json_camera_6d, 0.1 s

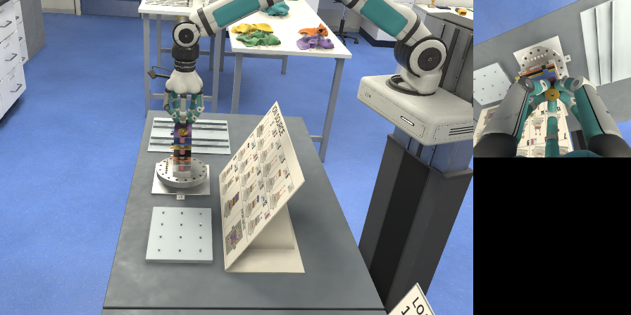R -155 -117 1375, -8 86 50, 93 -11 35, 23, tips 0 -19 147, 19 -6 146, 11 16 147, -12 17 147, -19 -6 146. Base. Camera 793, 8 -86 -50
{"arm": {"position": [-0.155, -0.117, 1.375], "rotation": [-0.356, -0.492, 0.794, 0.931, -0.113, 0.347], "gripper": 0.023, "thumb": [0.000, -0.019, 0.147], "index": [0.019, -0.006, 0.146], "middle": [0.011, 0.016, 0.147], "ring": [-0.012, 0.017, 0.147], "little": [-0.019, -0.006, 0.146]}, "base": [0.000, 0.000, 0.000]}

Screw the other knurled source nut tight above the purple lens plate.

{"arm": {"position": [-0.156, -0.115, 1.376], "rotation": [-0.660, -0.421, 0.623, 0.747, -0.279, 0.603], "gripper": 0.024, "thumb": [0.000, -0.020, 0.147], "index": [0.020, -0.006, 0.146], "middle": [0.011, 0.016, 0.146], "ring": [-0.012, 0.016, 0.147], "little": [-0.020, -0.006, 0.146]}, "base": [0.000, 0.000, 0.000]}
